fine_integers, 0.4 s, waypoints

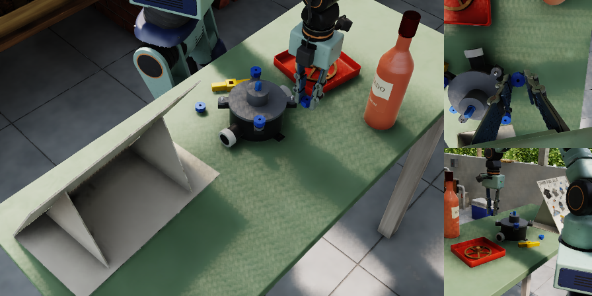R 454 -327 121, 1 -1 -100, 96 -28 1, 25. Camera 590 -1219 992, -23 60 -77, 93 36 0
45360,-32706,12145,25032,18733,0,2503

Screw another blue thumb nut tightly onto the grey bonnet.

43126,-31088,15221,15949,27013,-22,1936
